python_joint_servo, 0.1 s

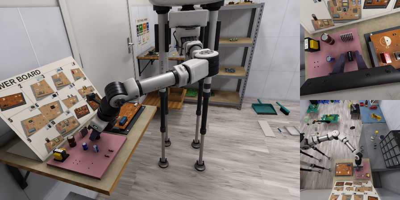R joints -15 90 96 77 65 59 46, 778 -361 21, -10 -55 -83, -99 16 0, 32. Torso joints 635. Base. Camera 1258 -48 437, -87 -16 -47, -15 99 -6
arm.servo_j([-0.262, 1.573, 1.673, 1.336, 1.129, 1.028, 0.799])
arm.gripper.move(0.032)
torso.move(0.635)
base.move(0.000, 0.000, 0.000)

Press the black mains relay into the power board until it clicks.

arm.servo_j([-0.262, 1.577, 1.676, 1.341, 1.135, 1.025, 0.794])
arm.gripper.move(0.007)
